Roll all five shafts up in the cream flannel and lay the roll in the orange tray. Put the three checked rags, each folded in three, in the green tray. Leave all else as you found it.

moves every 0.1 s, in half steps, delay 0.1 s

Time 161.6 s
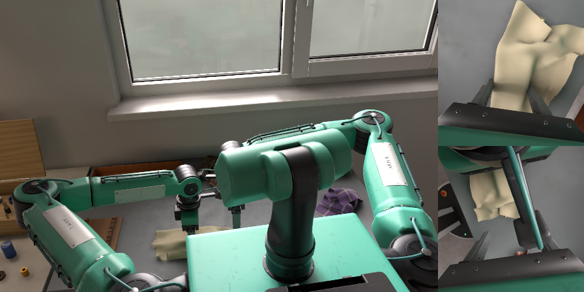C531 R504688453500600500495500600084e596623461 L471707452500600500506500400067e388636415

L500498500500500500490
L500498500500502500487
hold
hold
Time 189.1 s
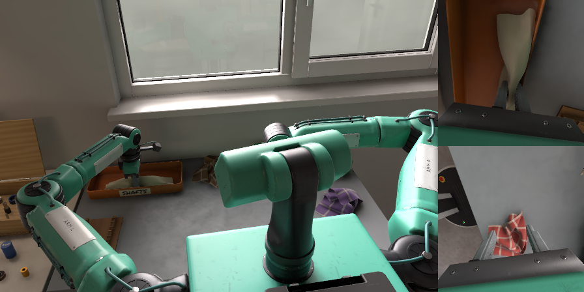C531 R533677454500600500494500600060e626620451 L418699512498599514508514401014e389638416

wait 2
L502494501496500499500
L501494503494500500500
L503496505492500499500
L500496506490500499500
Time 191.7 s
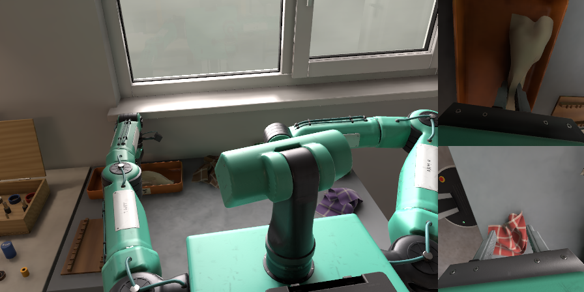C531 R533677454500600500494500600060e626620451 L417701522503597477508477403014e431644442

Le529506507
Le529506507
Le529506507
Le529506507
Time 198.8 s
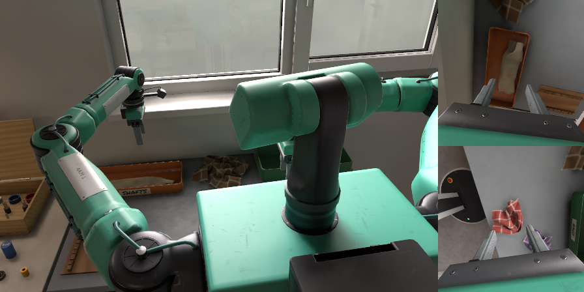C531 R544652455500600500495500600060e634595451 L431654518500600505508505400060e406604424

B496444500
B496448500
B497457500
L496500499500500500500 B498469499
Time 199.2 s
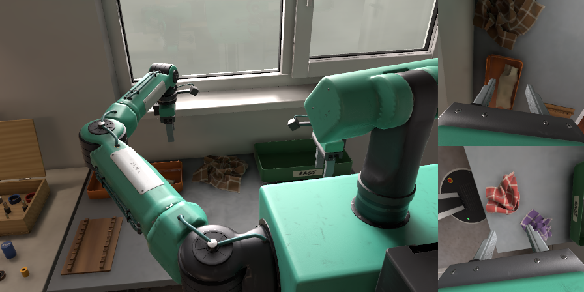C531 R568652457499600500495500600060e658595453 L455654519499600505508505400060e430604426

B499484499
hold
hold
hold
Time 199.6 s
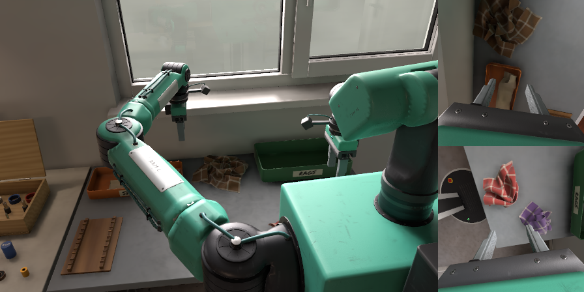C531 R574652457499600500495500600060e666595454 L461654520499600505508505400060e439604427

hold
hold
hold
hold
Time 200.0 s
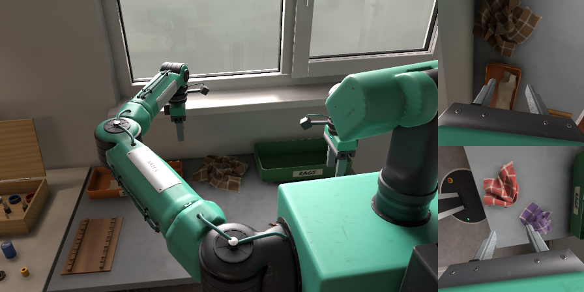C531 R574652457500600500495500600060e666595454 L461654520499600505508505400060e439604427

hold
hold
R489508507500496500500 L504504495504502501497
R476518516500494500496 L507510492508506502493
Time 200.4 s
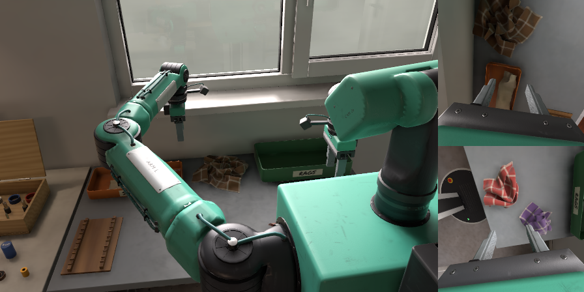C531 R573652457500600500494500600060e666595454 L461654520499600505508505400059e439604427

R460528527500490500500 L506518487511510504500
R451534535502486501497 L509524486514512502496
R446538537502486501500 L510526488514514502500
R446538539502486501500 L512526489513514504500
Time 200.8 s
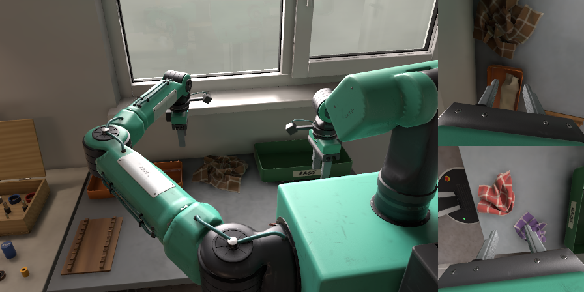C531 R564659464500600500486500599053e658599458 L463659518498599514500514401049e433606423

R446538539500486500500 L511526491511514506500
R446536537500486500497e438520518 L509528492509514505497
R446534539502486501500e436518515 L508528494507514504500
R444534539501486503500e441522513 L509528497505514504500
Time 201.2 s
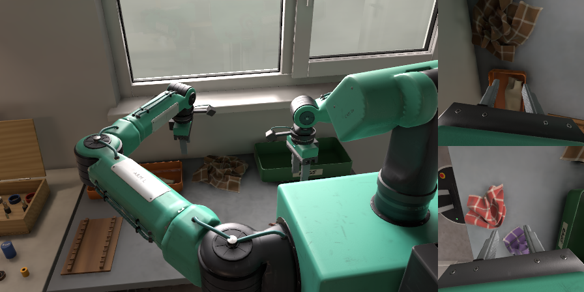C531 R552668473501600499475501597050e645604463 L465666516497597522488522403046e429610419

R443534541501484503500 L509530499501516503500
R442532543502484501500 L508532501501518504500
R438532543502482501500 L508530502500518506500
R435530546501482503500 L510532503498520506500e513508512
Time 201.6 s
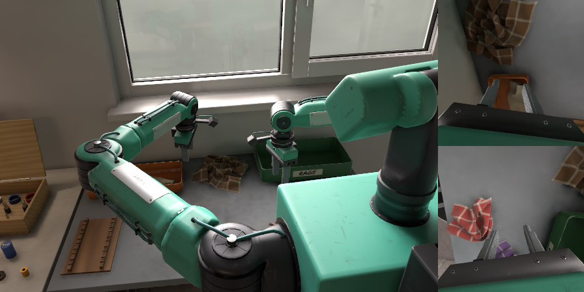C531 R539675483501600499464501593050e632609465 L466673517496597524476523406046e429613419

R435530546501482503500 L509534505499522504500
R435528546502482501500 L508532507501522504500
R435528545502482501500e414526492 L508534509500520506500
R438528543502484501500e416522488 L505534510500518506500
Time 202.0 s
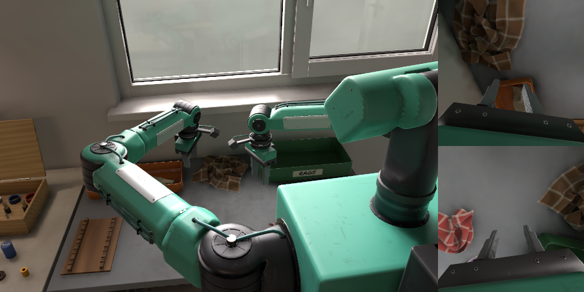C531 R525682494501600499451501587050e615615465 L467681518497597524460521411046e430615420

R446528539501486503500 L507534511499516504500
R453528535501490503500 L507536511499512502500
R463528532 L507532513499506502500
R469530526504498501497 L505534510497502501497
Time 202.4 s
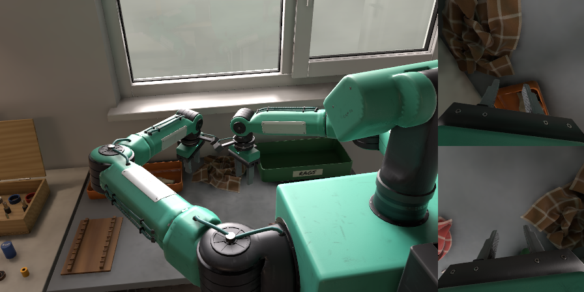C531 R513689503500600499443501582050e598621462 L468689521497597524450519415046e433619423

R474530521502498501497 L505532512492502499497
R479528519 L503534516486500498500
R482530517 L505534518478500497500
R485530514502500501497 L505532516474500496500
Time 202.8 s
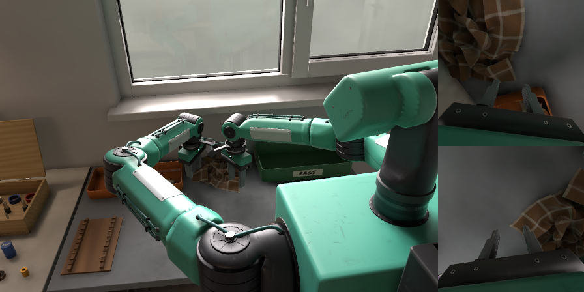C531 R507696508500600499443501582047e586626458 L469697525498599515450512414046e439624428

R491524508 L504526514478500497500
R497514503 L503518509485500500500
R500506500 L504506501492500499500
hold
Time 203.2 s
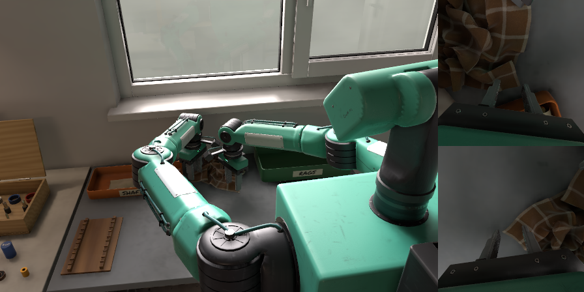C531 R505701510500600500442501582044e579630454 L469703528500600500450500414043e453629437

hold
hold
hold
L503498499
R505496497
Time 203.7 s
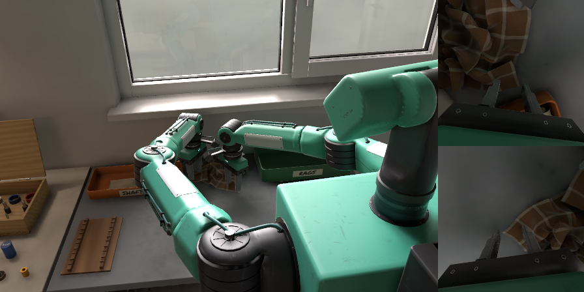C531 R505702510500600500442500582044e578631454 L469703528500600500450500414043e454629437

hold
R506496495
hold
hold
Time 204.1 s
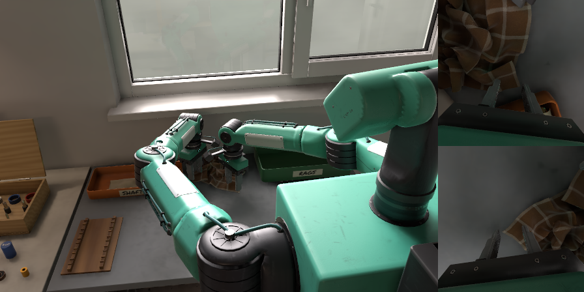C531 R505701510500600500442500582044e579630454 L469703528500600500450500414043e455629437

hold
R503502503 L500500500
R504508508 L497504503
R505512510 L496510505
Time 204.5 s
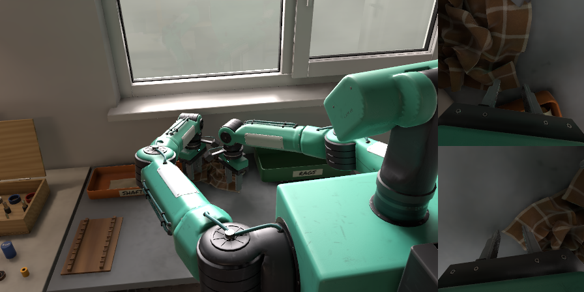C531 R506702511500600500442500582044e579631454 L469703528500600500450500414043e455629437

R507514513 L496512505
R506512506 L497510501
R504510499 L500508500
R505508497 L503508499
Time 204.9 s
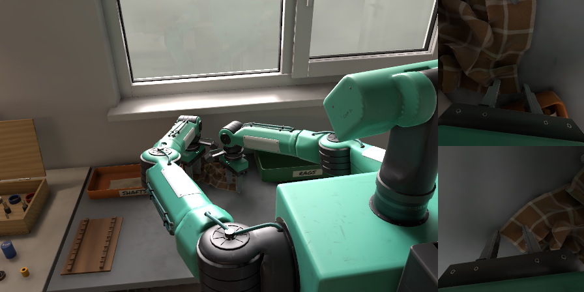C531 R506705513500600500442501582044e574633451 L468706530500600500450500414043e458631439

R504508495 L503508497
R504504495
R504502495 L501502496500500500497
hold
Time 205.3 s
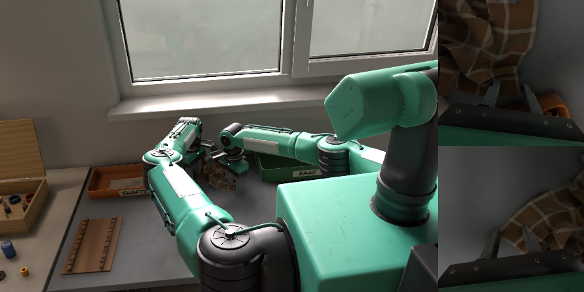C531 R506707513500600500442500582044e573634451 L468708530500600500450500414043e459632439

hold
hold
hold
R504502495499500502490 L501502498500500500490
R504502495499500502490 L501502498500500500490
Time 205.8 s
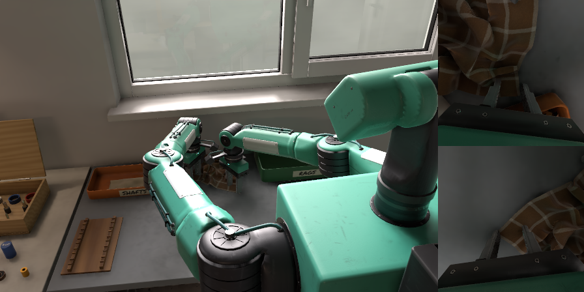C531 R506707513500600500442500582044e573634450 L468708530500600500450500414032e459632439

R504502495500500500490 L503502499500500500490
R504502493500502500490 L500502500500500500490
R504502493500502500490 L500502500500500500490
R506502495500500500490 L502502501499500502490
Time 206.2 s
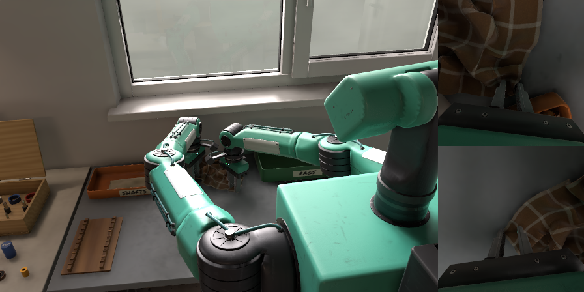C531 R506707513500600500443500582024e574634451 L467708531500600500450500414012e460633439

R506502495500500500490 L503500499499500502494
R506500495500500500493 L501500498500500500494
R506500495500500500493 L501500498
R505498497502500501495 L501498498
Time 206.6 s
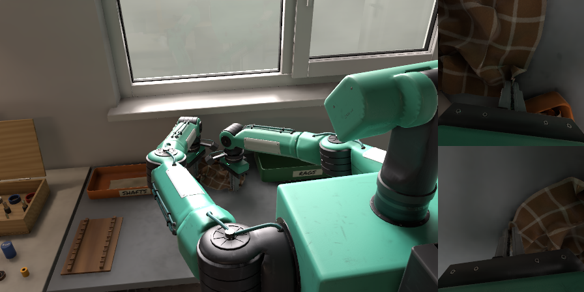C531 R506707513500600500443500582006e575634451 L467708531500600500450500414003e461633440

hold
L503496497
R504498495
hold
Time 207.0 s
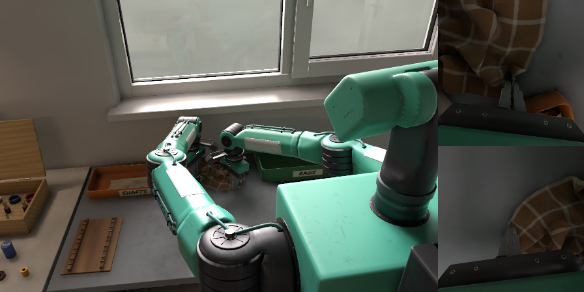C531 R506707513500600500443500582000e576634452 L467707531500600500449500414003e461633440

hold
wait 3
L504496495
hold
hold
